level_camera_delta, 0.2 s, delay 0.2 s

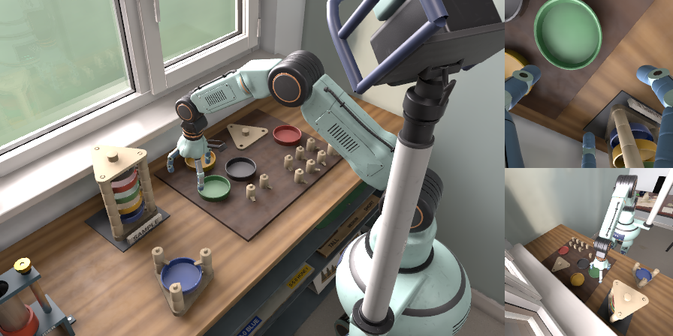R -170 913 1011, -7 100 3, -58 -2 -81, 123, tips 0 -70 147, 60 35 147, -60 35 146. Base. Camera 1041, 1 66 75, 100 -2 0

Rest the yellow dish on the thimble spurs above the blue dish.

R501506599502528502501t500500500i501501499m500499500 B500500500
